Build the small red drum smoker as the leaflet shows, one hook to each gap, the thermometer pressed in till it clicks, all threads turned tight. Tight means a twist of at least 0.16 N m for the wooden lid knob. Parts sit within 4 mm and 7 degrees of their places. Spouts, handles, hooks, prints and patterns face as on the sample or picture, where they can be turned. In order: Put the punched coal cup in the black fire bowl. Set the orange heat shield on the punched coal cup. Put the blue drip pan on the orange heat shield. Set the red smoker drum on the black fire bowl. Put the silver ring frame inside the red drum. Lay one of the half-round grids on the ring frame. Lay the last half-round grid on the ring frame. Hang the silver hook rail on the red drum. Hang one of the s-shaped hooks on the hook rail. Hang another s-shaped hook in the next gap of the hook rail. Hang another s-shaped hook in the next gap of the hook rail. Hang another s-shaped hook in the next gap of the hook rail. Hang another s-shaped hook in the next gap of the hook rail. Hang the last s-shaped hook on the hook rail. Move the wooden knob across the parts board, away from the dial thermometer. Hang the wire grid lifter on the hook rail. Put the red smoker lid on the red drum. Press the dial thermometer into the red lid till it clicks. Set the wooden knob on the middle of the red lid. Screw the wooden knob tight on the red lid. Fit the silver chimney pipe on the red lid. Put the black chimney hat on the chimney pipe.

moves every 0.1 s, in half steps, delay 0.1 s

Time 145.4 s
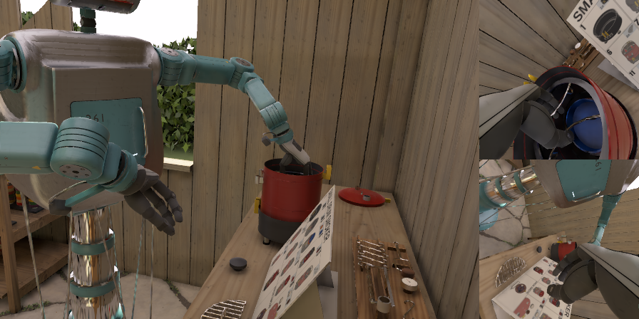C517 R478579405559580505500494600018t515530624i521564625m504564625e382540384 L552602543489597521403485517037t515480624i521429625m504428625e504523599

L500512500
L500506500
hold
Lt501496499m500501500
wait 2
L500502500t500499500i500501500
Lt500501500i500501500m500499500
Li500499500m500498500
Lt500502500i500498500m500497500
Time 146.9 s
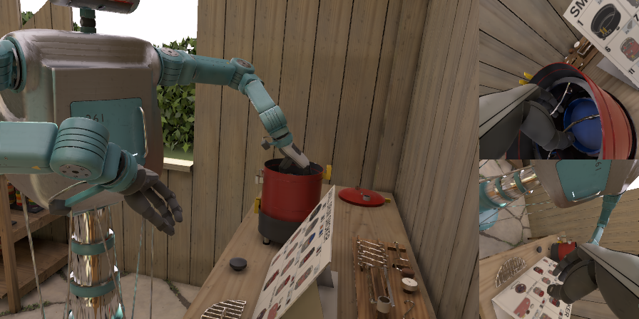C517 R478579405559580505500494600018t515530624i521564625m504564625e382540384 L552605543489597521403486517045t515484624i521424625m504424625e505524598

hold
hold
Li500499500
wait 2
L504494499
L509488498
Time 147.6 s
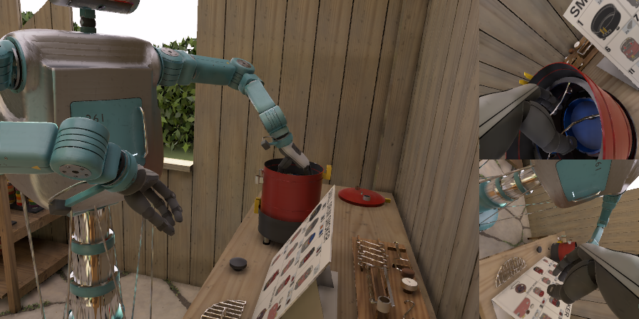C517 R478579405559580505500494600018t515530624i521564625m504564625e382540384 L552605543489597521403485517058t515490624i521417625m504417625e505524598

L507478499
L502466499
L500450500
L500436500t500496500i500503500m500502500
L502430493t500490500i500509500m500508500
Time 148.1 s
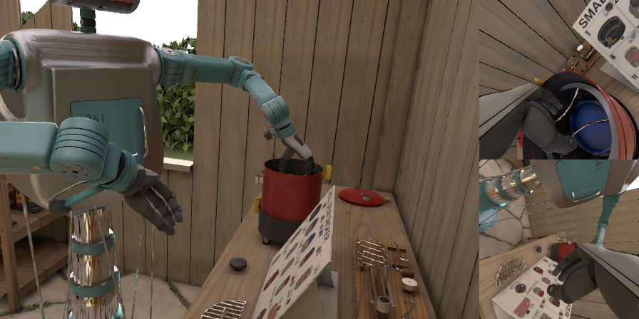C517 R478579405559580505500494600018t515530624i521564625m504564625e382540384 L553597543489597521403486517058t515490624i521417625m504417625e504522599

L504432483t500487500i500512500m500511500
L507450455500502500500t500488500i500512500m500511500
L510470426497502500500t500490500i500512500m500511500
L511488402496502498500t500491500i500504500m500509500e552514435
L506498390495502497500t500498500i500505500m500504500
